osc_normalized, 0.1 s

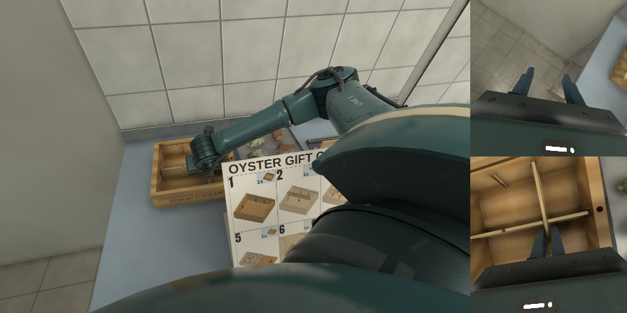R 493 -299 39, 40 -24 -88, -51 -86 0, 11. L 483 218 204, 57 -10 -82, -16 -99 1, 56. Base. Head -42 46. Camera 89 -54 581, 52 -47 -72, -67 -74 0

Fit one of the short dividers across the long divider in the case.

[0.000, 0.000, 0.000, -0.001, -0.006, 0.000, 0.63, 0.000, 0.000, 0.000, 0.000, 0.000, 0.000, -0.02, 0.000, 0.000, 0.000, 0.000, 0.000]
